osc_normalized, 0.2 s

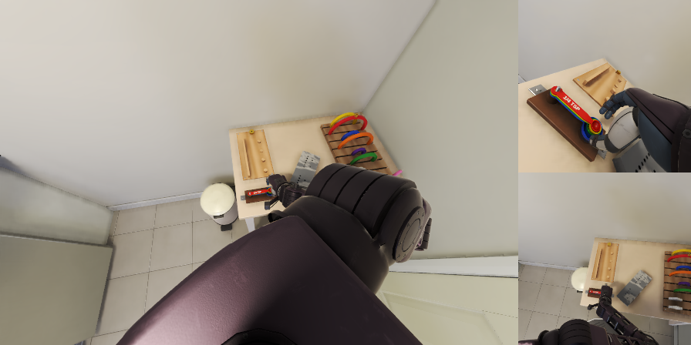R 280 -265 42, 11 2 -99, 91 -41 9, 37, tips 13 14 104, 20 64 105, 6 63 105, -8 34 53, -17 31 49. Base. Head -40 62. Camera 98 -45 704, 36 -31 -88, -65 -76 0

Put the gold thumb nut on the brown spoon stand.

[0.000, 0.000, 0.000, 0.000, 0.000, 0.000, 0.04, 0.000, 0.000, 0.000, 0.000, 0.000, 0.000, 0.000, 0.000, 0.000, 0.001, 0.003, 0.009, -0.001, 0.006, -0.001, 0.000, 0.000, 0.000, 0.000, 0.000]
